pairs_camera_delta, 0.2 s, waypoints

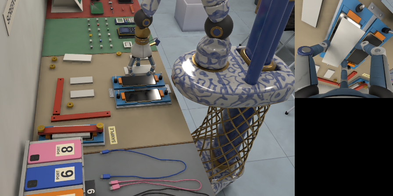R -33 -120 1358, -7 75 66, 19 65 -73, 66, tips 0 -46 147, 33 20 146, -33 20 146. Base. Camera 892, 7 -75 -66

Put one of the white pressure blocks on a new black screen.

position x=-1 y=+0 z=+0 rotation rx=-0.1 ry=+0.0 rz=-0.1 grip=-15 thumb thumb_x=+0 thumb_y=+13 thumb_z=-2 index index_x=-2 index_y=-9 index_z=-1 middle middle_x=+2 middle_y=-8 middle_z=-1 | base forward=+1 left=-1 turn_left=+0.0
